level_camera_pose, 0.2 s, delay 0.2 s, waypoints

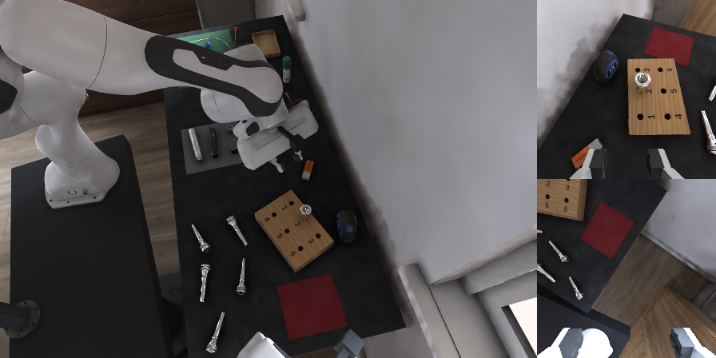R 28 577 -29, 7 99 16, 72 6 -69, 80. L 23 695 440, 37 77 -53, -82 1 -57, 36. Camera 1630, -3 87 49, 100 4 0
R507644243507599516572506431080 L506674360537577447418501443036

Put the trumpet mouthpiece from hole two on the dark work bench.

L507682352535559427410500456036
